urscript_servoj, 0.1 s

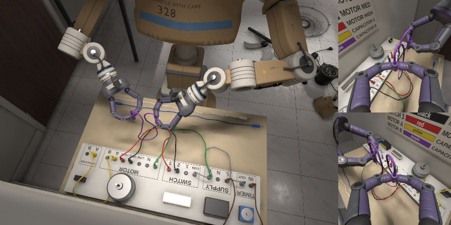R joints 45 28 -26 114 -75 -34 173, 491 -105 253, 58 59 -56, 72 -69 2, 7, tips 0 -13 130, 0 10 131. L joints 66 25 -64 102 -44 -24 170, 490 -28 256, 46 -73 -50, -85 -53 -1, 7, tips 0 13 130, 0 -11 131. Torso joints 583. Base. Camera 764 99 890, -44 -12 -89, -20 98 -4
servoj([0.7890, 0.4963, -0.4539, 1.9857, -1.3165, -0.5901, 3.0219]) # right
rq_move(241) # right
set_thumb([0.000, -0.013, 0.130]) # right
set_index([0.000, 0.010, 0.131]) # right
servoj([1.1449, 0.4291, -1.1192, 1.7752, -0.7746, -0.4173, 2.9739]) # left
rq_move(241) # left
set_thumb([0.000, 0.013, 0.130]) # left
set_index([0.000, -0.011, 0.131]) # left
set_torso([0.583])
set_base([0.000, 0.000, 0.0000])

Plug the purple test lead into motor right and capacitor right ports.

servoj([0.7877, 0.4979, -0.4523, 1.9849, -1.3151, -0.5879, 3.0195]) # right
rq_move(255) # right
set_thumb([0.000, -0.004, 0.124]) # right
set_index([0.000, -0.004, 0.122]) # right
servoj([1.1459, 0.4265, -1.1199, 1.7728, -0.7750, -0.4176, 2.9740]) # left
rq_move(255) # left
set_thumb([0.000, 0.004, 0.124]) # left
set_index([0.000, 0.005, 0.121]) # left
set_base([0.001, -0.005, -0.0001])
